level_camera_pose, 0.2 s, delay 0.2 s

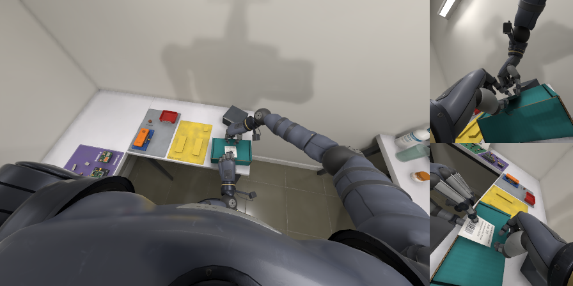R 90 681 360, -5 99 -16, -98 -2 20, 8, tips 15 30 124, 15 64 125, 6 44 74, -10 40 66, -21 39 60. L 81 659 274, 11 53 84, 12 83 -54, 7, tips 15 -31 124, 15 -61 125, 7 -44 74, -10 -41 66, -21 -39 60. Base. Head 12 62. Camera 768, 0 89 46, 100 0 0
R523670340495599484402498520008t500500500i500500500m500500500r500500500l500500500 L520665318511553584512583446007t500500500i500500500m500500500r500500500l500500500 B500500500 E500500

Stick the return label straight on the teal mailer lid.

R523668340495599484402498520012t498497501m500500499 L517663317512554583511583445034t500524500i499481500l500500499
